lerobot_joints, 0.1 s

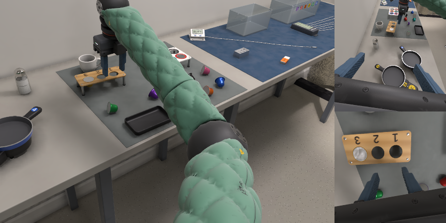R joints 66 8 -50 65 -128 103 -5, 974 22 86, 6 6 -100, 72 -69 0, 51. L joints 4 68 14 126 -87 61 -22, 652 424 274, 61 -59 -54, -75 -64 -14, 110. Torso joints 630. Camera 167 -215 560, 79 5 -61, 11 -99 6
{"right_j1.pos": 66.3, "right_j2.pos": 8.4, "right_j3.pos": -50.3, "right_j4.pos": 65.0, "right_j5.pos": -128.1, "right_j6.pos": 103.4, "right_j7.pos": -4.5, "right_grip.pos": 46, "left_j1.pos": 4.2, "left_j2.pos": 67.9, "left_j3.pos": 14.5, "left_j4.pos": 126.2, "left_j5.pos": -87.0, "left_j6.pos": 61.1, "left_j7.pos": -22.1, "left_grip.pos": 100, "t1.pos": 629.7}

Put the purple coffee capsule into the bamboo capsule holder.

{"right_j1.pos": 70.1, "right_j2.pos": 9.6, "right_j3.pos": -55.5, "right_j4.pos": 60.4, "right_j5.pos": -124.4, "right_j6.pos": 108.2, "right_j7.pos": -10.3, "right_grip.pos": 49, "left_j1.pos": 4.2, "left_j2.pos": 67.9, "left_j3.pos": 14.5, "left_j4.pos": 126.3, "left_j5.pos": -87.0, "left_j6.pos": 61.1, "left_j7.pos": -22.0, "left_grip.pos": 100, "t1.pos": 629.3}
